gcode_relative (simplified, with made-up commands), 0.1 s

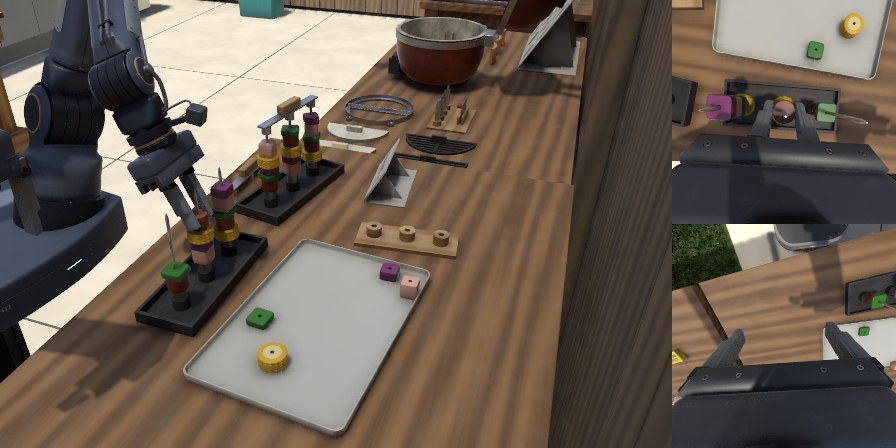R 422 -201 252, 0 0 -100, 0 100 0, 110. L 432 114 126, 41 6 -91, 14 -99 0, 28. Base. Camera 1011 -494 627, -41 74 -54, 88 48 0

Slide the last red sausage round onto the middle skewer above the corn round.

T2 G91 G1 X0.0 Y0.0 Z0.0 A0.0 B0.0 C0.0 S43.3
